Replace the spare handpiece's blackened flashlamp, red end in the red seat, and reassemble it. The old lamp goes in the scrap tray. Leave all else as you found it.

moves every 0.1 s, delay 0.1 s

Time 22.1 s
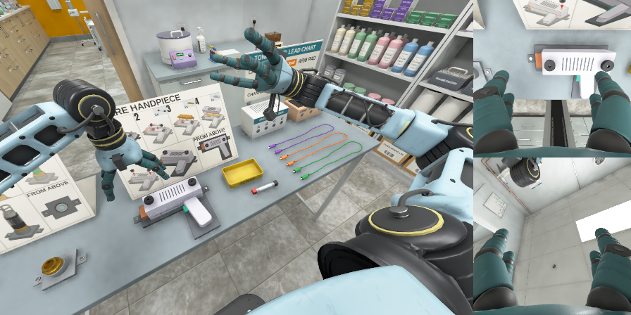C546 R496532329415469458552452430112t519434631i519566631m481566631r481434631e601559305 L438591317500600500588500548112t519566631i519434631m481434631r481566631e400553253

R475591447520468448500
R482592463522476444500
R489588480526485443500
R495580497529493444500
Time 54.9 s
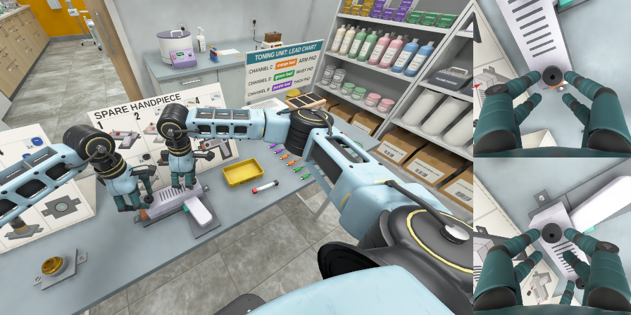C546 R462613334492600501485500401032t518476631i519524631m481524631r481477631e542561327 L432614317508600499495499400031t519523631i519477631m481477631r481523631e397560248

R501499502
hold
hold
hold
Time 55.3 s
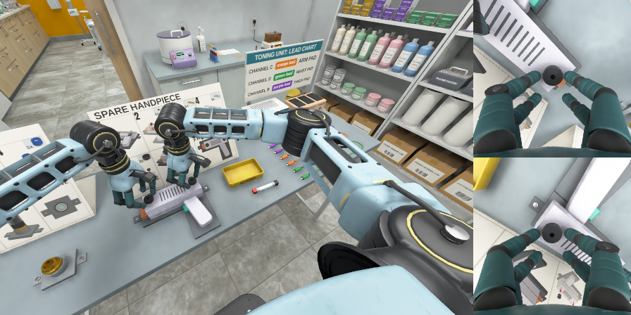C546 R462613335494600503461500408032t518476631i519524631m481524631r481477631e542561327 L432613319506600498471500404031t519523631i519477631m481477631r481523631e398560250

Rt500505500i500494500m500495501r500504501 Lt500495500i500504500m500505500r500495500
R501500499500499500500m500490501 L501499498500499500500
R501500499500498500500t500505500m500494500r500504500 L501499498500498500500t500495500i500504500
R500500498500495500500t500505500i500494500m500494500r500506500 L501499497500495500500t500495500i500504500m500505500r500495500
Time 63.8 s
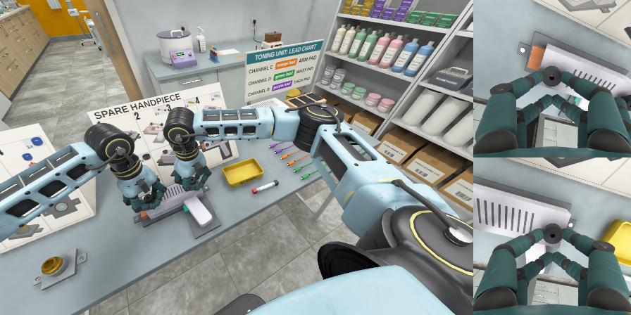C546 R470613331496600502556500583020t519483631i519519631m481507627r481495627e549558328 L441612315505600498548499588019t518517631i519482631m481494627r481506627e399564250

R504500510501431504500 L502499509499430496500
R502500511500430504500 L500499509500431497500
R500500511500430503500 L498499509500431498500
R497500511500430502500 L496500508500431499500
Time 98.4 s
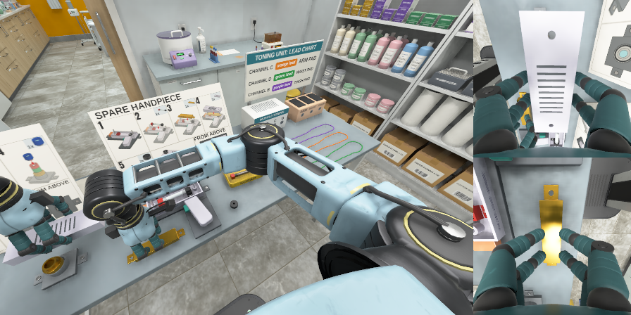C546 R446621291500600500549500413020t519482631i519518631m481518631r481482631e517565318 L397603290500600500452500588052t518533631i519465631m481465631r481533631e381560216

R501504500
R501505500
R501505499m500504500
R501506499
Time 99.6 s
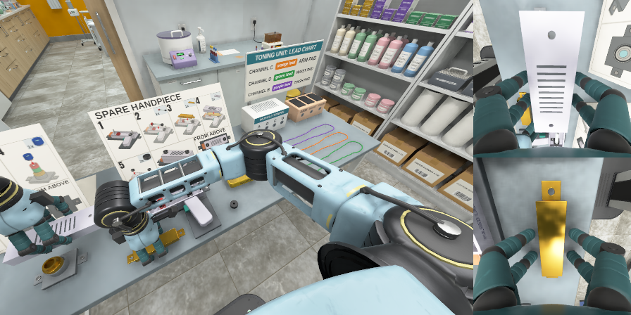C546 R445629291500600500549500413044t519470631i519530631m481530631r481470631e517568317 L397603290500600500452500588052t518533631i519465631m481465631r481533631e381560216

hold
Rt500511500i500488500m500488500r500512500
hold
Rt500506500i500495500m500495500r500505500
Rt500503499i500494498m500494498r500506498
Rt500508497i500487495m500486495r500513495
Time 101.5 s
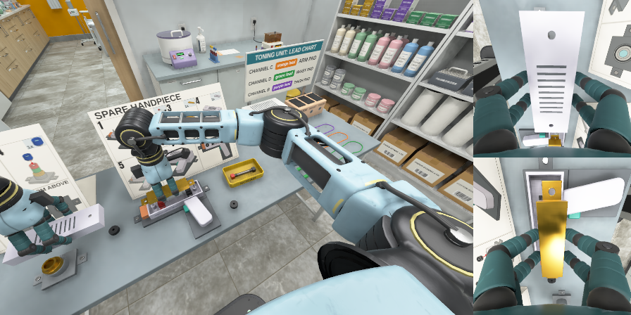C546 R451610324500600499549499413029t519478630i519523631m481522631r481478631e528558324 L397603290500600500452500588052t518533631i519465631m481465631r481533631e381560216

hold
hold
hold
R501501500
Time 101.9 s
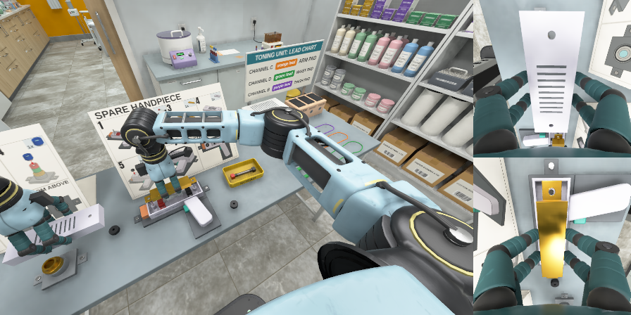C546 R452611325500600500549500413029t519478630i519523631m481522631r481478631e529559324 L397603290500600500452500588052t518533631i519465631m481465631r481533631e381560216

R501503500
R501505500
R501507500
R501510500
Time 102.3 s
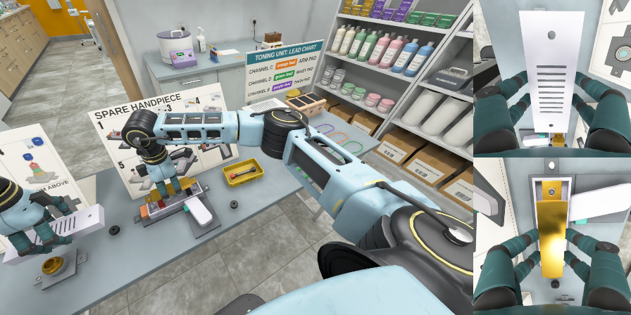C546 R452613326500600500549500413029t519478630i519523631m481522631r481478631e528559324 L397603290500600500452500588052t518533631i519465631m481465631r481533631e381560216

R501513499
R502515499
R502515499
R502514500
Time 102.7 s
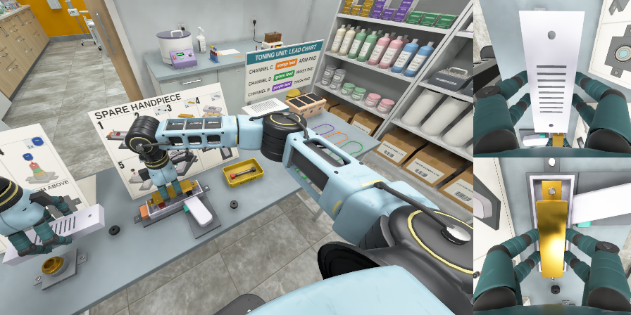C546 R452617325500600500549500413029t519478630i519523631m481522631r481478631e528561324 L397603290500600500452500588052t518533631i519465631m481465631r481533631e381560216

R501511500
R501507499
hold
R502501499
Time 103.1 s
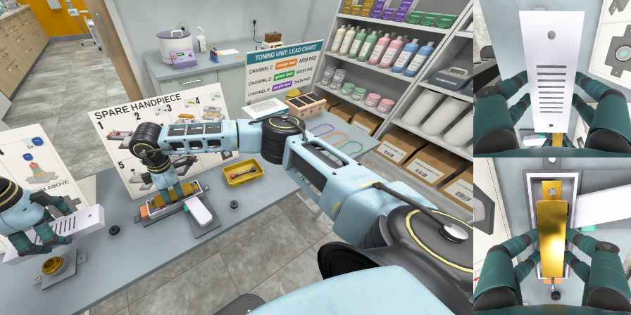C546 R452621325500600500549500413029t519478630i519523631m481522631r481478631e528563323 L397603290500600500452500588052t518533631i519465631m481465631r481533631e381560216

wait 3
Lt501488499i499521496m499521496
Rt500505498i500491497m500491497r500509497
R501499500t500499500i500499500m500499500r500499500
R501498500t500498500i500502500m500502500r500498500
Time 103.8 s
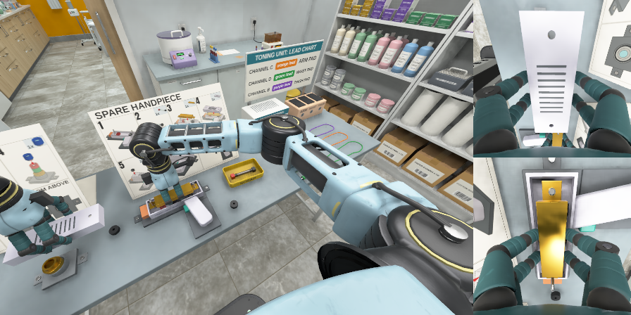C546 R452620326500600500549500413031t519476630i519523631m481523631r481476631e528563323 L397603290500600500452500588052t519533631i519465631m481465631r481534631e381560216

R501497500t500496500i500504500m500504500r500496500
R501491499
R502482499
R502474499i500502500m500502500r500498500
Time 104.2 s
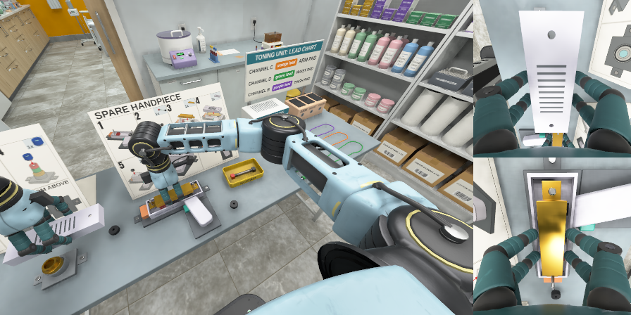C546 R452617325500600500549500413038t519473630i519527631m481526631r481473631e528562323 L397603290500600500452500588052t519533631i519465631m481465631r481534631e381560216

R503471500t500499500m500502500
R510475499500492500500 L506499502
R523483497500479500500 L514499508
R536491495500464500500i500501500 L528498517
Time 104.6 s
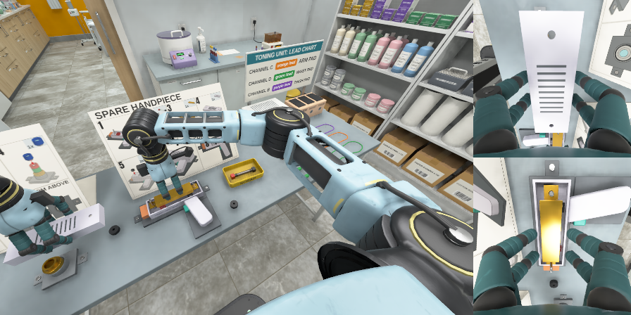C546 R454610325500600500556500417039t519472630i519527631m481528631r481472631e531558325 L399603291500600500452500588052t519533631i519465631m481465631r481534631e381560217

R546497494500452500500 L542498527
R552502494499445499500t500499500 L554498535
R554505493499441499500t500499500 L561499540
R554508493499440499500t500499500 L564499542
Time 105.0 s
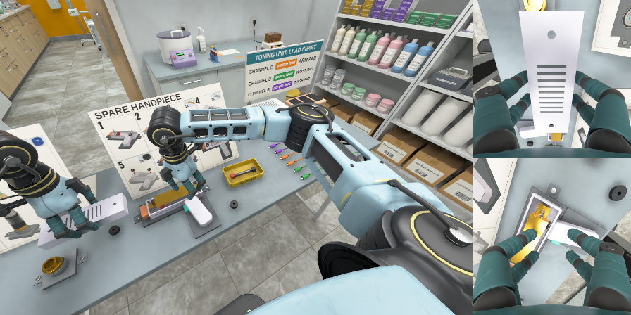C546 R470610323499600501592501462040t519472630i519528631m481528631r481472631e546558328 L414602301500600500452500588052t519533631i519465631m481465631r481534631e386561231

R553509492500440499500t500500501 L566500543
R552511492500440499500 L566502542
R552512492500441499500 L566504542
R551514493499441499500e548500490 L561505539
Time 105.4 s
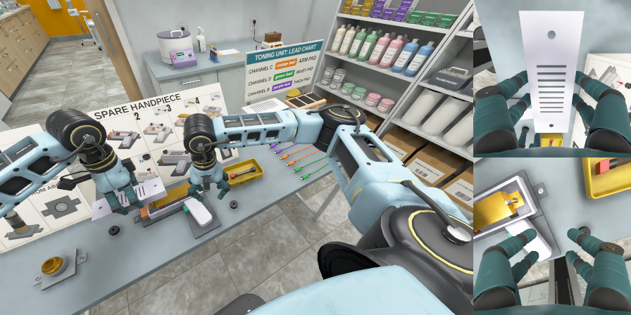C546 R487613321499600501595500530040t519472631i519528631m481528631r481472631e563559326 L436603315500600499452501588052t519533631i519465631m481465631r481534631e398561250

R550516493499442499500e546497488 L553507534
R543517494499449499500e540500487 L539513525
R532517494500463499500e530502489 L523519514
R519513496500478499500 L510524506
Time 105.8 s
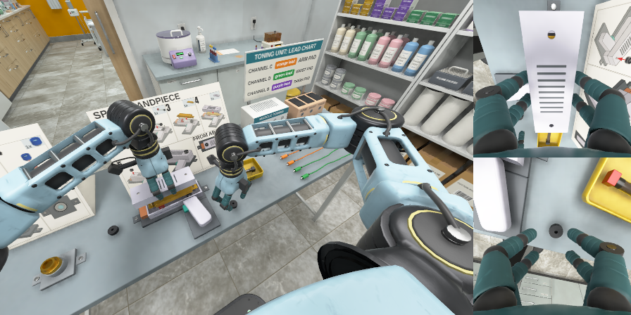C546 R502619318500600500559500581040t519472631i519528631m481528631r481472631e577559322 L451608325500600499452500588052t519533631i519465631m481465631r481534631e411561260

R509508497500489499500 L502527501
L499522499
L499513499
hold
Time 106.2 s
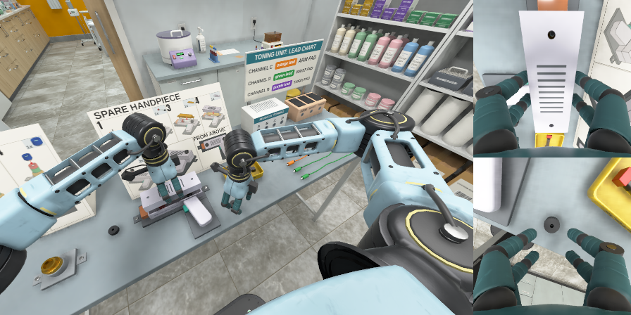C546 R504621318500600500553500585040t519472631i519528631m481528631r481472631e580559321 L452615326500600500452500588052t519533631i519465631m481465631r481534631e412565260

hold
L500499498
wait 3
R499499498 L499499498
R498499498 L498499498
hold
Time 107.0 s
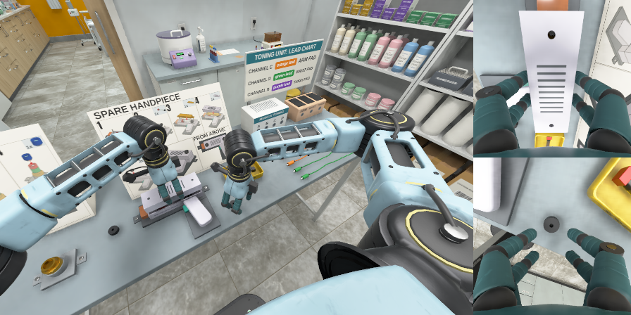C546 R504620318500600500554500584040t519472631i519528631m481528631r481472631e580559321 L452615326500600500452500588052t519533631i519465631m481465631r481534631e412565260

R498499498
hold
hold
hold
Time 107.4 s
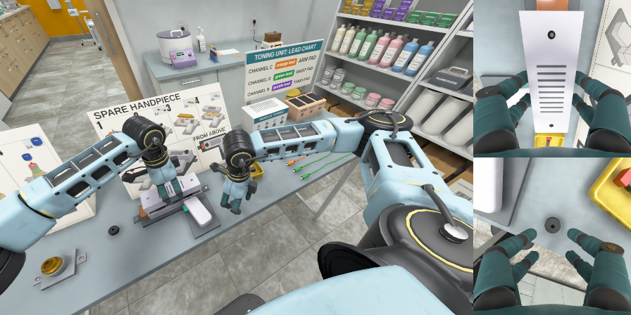C546 R503620318500600500554500584040t519472631i519528631m481528631r481472631e579559321 L451615326500600500452500588052t519533631i519465631m481465631r481534631e411565260

R500506499 L500501498
R501512499 L500503498500501500500
R501517499 L499506498
R501518500 L499508499
R500516499 L500509499
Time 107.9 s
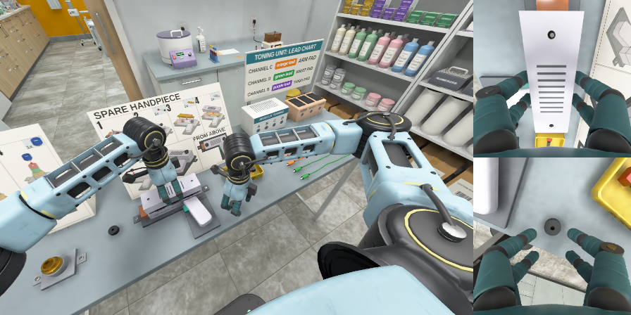C546 R504625318500600500554500584040t519472631i519528631m481528631r481472631e579561321 L451617325500600500453500588052t519533631i519465631m481465631r481534631e411566260

R500513499 L500509499
L500506498
hold
hold
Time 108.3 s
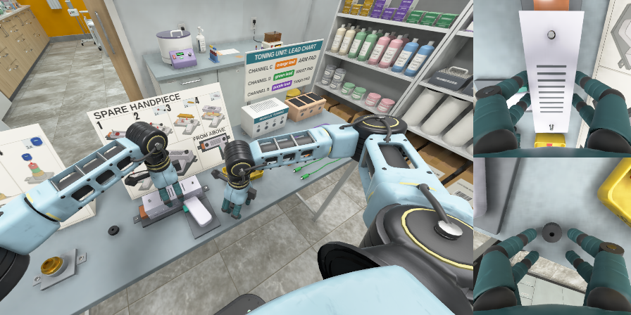C546 R504629318500600500554500584040t519472631i519528631m481528631r481472631e579562321 L451619326500600500453500588052t519533631i519465631m481465631r481534631e412567260

hold
Rt500512499i500489500m500489500r500511500 L500501499t500493499i500510499m500511499r500489499
Rt500512499 Lt500501500i500501500m500499500r500499500
Rt500512500i500489500m500488500r500511500 Lt500502500i500498500m500498500r500502500
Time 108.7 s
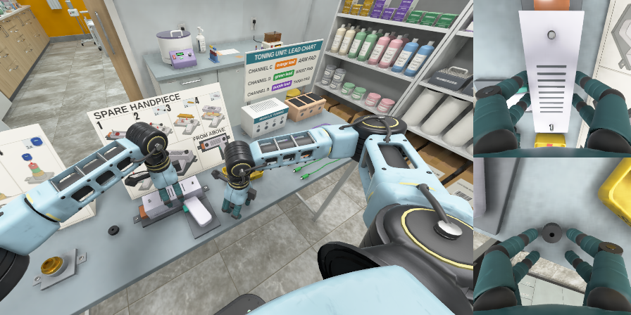C546 R504629318500600500554500584026t519480631i519522631m481522631r481478631e579562321 L451619326500600500453500588054t519534631i519464631m481464631r481534631e412567260

R500500499t500504500i500496500m500495500r500505500 Lt500504500i500496500m500496500r500504500
Rt500498500i500501500m500495500r500504500 Lt500508500i500493500m500493500r500508500
Rt500503499i500494499m500497499r500504499 Lt500508500i500493500m500493500r500508500
Rt500509497i500487496m500490496r500510496 Lt500505500i500497500m500497500r500505500
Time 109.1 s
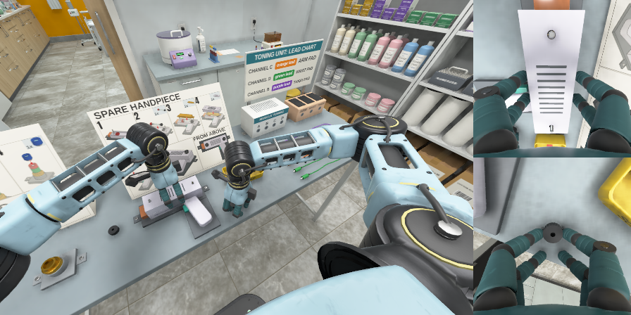C546 R504629318500600500554500584023t519481631i519520631m481515631r481485630e579562321 L451620326500600500453500588068t519542631i519458631m481458631r481541631e412567260

Rt500514495i500480493m500484493r500516493 Lt500501500
Rt500514495i500480492m500485493r500515493 L499499498
Rt500514495i500479492m500489495r500511495 L499498498
L499497499
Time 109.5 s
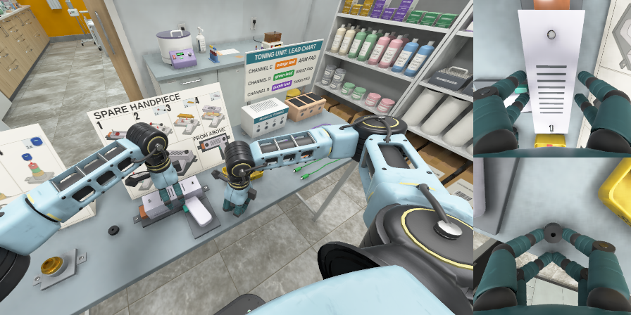C546 R504629318500600500554500584019t518484630i519519631m481506627r481494627e579562321 L451619325500600500453500588069t519542631i519457631m481458631r481542631e412567260

L500496499
Rt500509497i500484494m500498499r500502499 L500490499
Rt500505499i500489497m500502502r500497502 L500481498
R499495499m500502501 L498472497500499500500
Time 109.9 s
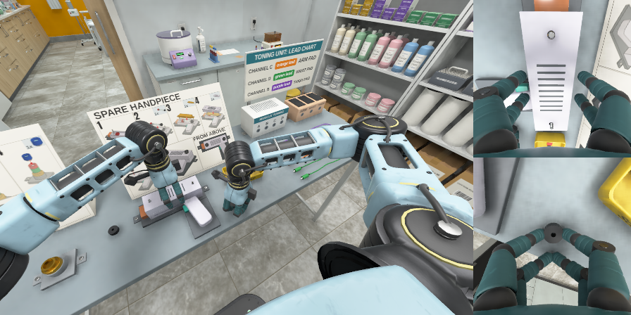C546 R504629318500600500554500584020t518483631i519519631m481507627r481493627e579562321 L451617325500600500453500588069t519542631i519458631m481458631r481542631e411566260

R499487499 L494468496500496500500
R494479502500492500500t500507498 L484465491500488500500
R485474507500477500500 L471463484500475500500
R474473512500460500500 L456463476500463500500
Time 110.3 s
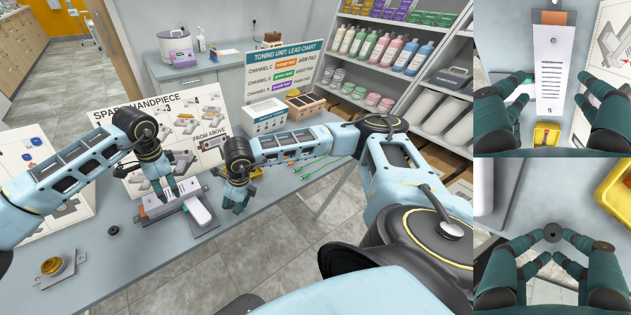C546 R502623319500600500546500589021t518483631i519519631m481508628r481491629e578560322 L447605323500600501442499582069t519542631i519458631m481458631r481542631e407561258

R466474516500448500500i500488496m500499500r500501499 L444466470500455500500e461481468
R461476518500442500500t500509497i500486495m500497499r500503498 L437474467499451500500e459483460
R459478520500440500500t500510496i500484494m500495498r500505497 L434485465499450499500
R459481521500439501500t500511496i500482493m500494497r500506497 L437505466499449499500
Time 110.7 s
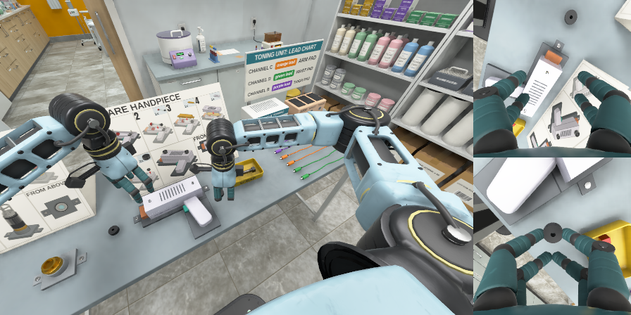C546 R489615327501600499476501597020t518483631i519519631m481506628r481493627e567558326 L425596312500600501406500534068t519542631i519458631m481458631r481542631e394556246

R458482521501439501500t500512495i500481492m500493496r500507496 L443527469499449500500
R458485521501439501500t500513495i500479491m500492496r500509496 L455546476499450500500
R457487521501440501500 L470557483499454500500
R462493520500447501500 L483555489499462500500
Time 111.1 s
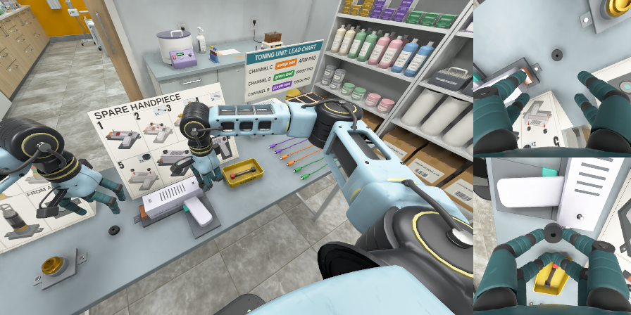C546 R476610333500600499424501565019t518484631i519519631m481506627r481494627e553556328 L411608306500600501401501484068t519542631i519458631m481458631r481542631e387562233

R471500516501460501500 L493545494500474501500
R482504510501475501500 L498529497500485501500
hold
R498501501
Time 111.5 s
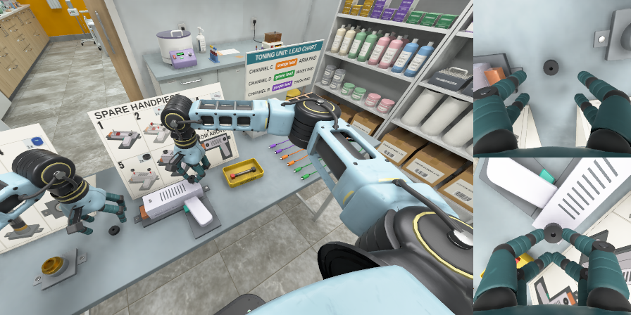C546 R468610338500600500405500533019t518484631i519519631m481506627r481494627e544556327 L409621304500600500408500460068t519542631i519458631m481458631r481542631e387567231

Rt500509497i500485494m500498499r500502499 L501500499
Rt500505498i500490496m500502501r500498501
hold
hold
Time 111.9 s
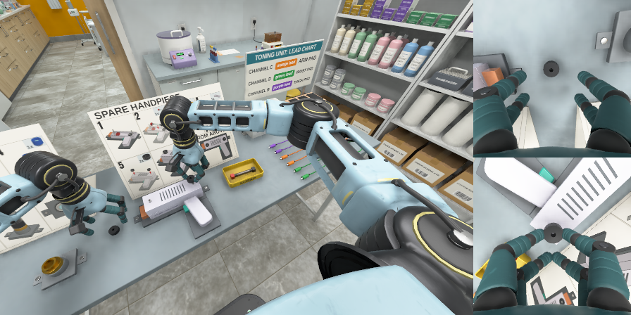C546 R468610338500600500405500532020t518483631i519519631m481508628r481492628e544556328 L409621304500600500408500460068t519542631i519458631m481458631r481542631e386567231

R501500499500499500500i500489497
L502499500
hold
hold
